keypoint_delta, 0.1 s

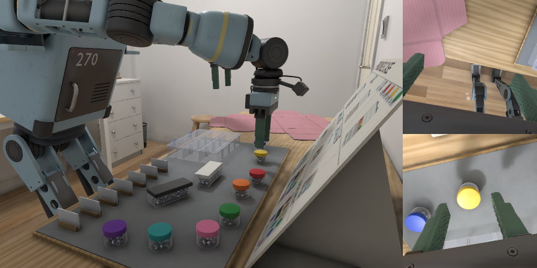R 153 196 671, -1 100 0, -42 0 -91, 54. L 75 87 1017, 6 100 -2, -42 0 -91, 110. Base. Camera 265, 0 26 97, 100 0 0

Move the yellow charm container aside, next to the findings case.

R499502501499500493504500504 L500500500 B500500500
